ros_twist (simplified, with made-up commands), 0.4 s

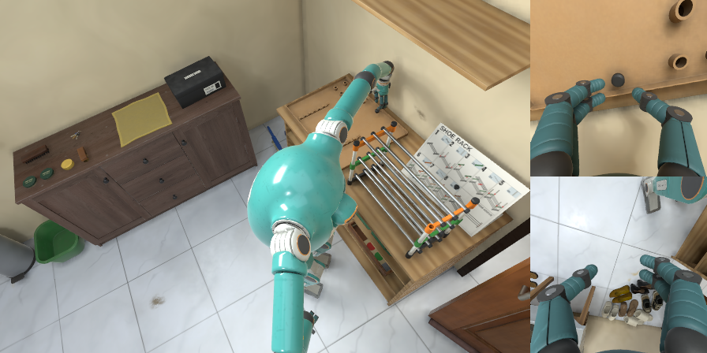R 124 -393 636, -1 2 -100, 34 94 2, 59, tips 0 -39 145, 12 37 146, -12 37 146. L 155 817 790, 2 -4 -100, -56 83 -4, 37, tips 0 28 145, 12 -27 146, -12 -27 147. Base. Camera 216 -532 2115, -31 45 -84, 92 37 -14

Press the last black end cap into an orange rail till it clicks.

right_twist: {linear: {x: 0.000, y: 0.000, z: 0.000}, angular: {x: 0.00, y: 0.00, z: 0.00}}
right_gripper: {position: 0.060}
right_thumb: {thumb_x: 0.000, thumb_y: 0.000, thumb_z: 0.000}
right_index: {index_x: 0.000, index_y: 0.000, index_z: 0.000}
right_middle: {middle_x: 0.000, middle_y: 0.000, middle_z: 0.000}
left_twist: {linear: {x: -0.002, y: -0.004, z: -0.071}, angular: {x: -0.01, y: -0.02, z: 0.02}}
left_gripper: {position: 0.029}
left_thumb: {thumb_x: 0.000, thumb_y: -0.010, thumb_z: -0.001}
left_index: {index_x: 0.000, index_y: 0.008, index_z: -0.001}
left_middle: {middle_x: 0.000, middle_y: 0.011, middle_z: -0.001}
cmd_vel: {linear: {x: 0.000, y: 0.000}, angular: {z: 0.000}}
